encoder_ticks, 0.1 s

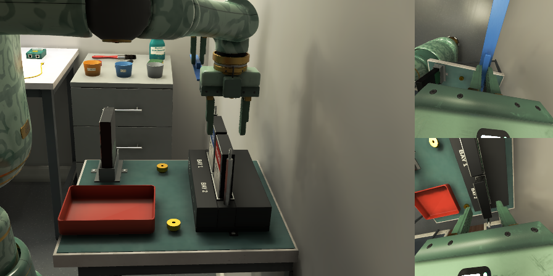R joints 98 11 -103 66 -111 96 -66, 557 -65 1016, 0 -1 -100, 100 0 0, 54. L joints 75 46 -56 84 125 -137 -7, 529 326 1061, -1 1 -100, 100 0 -1, 11. Torso joints 382. Base. Camera 417 -915 1356, 11 91 -39, 99 -10 5
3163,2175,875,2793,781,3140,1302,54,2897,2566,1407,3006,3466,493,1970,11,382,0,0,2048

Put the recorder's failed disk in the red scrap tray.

3148,2170,872,2786,777,3127,1307,54,2898,2566,1407,3006,3467,493,1971,0,382,0,0,2048
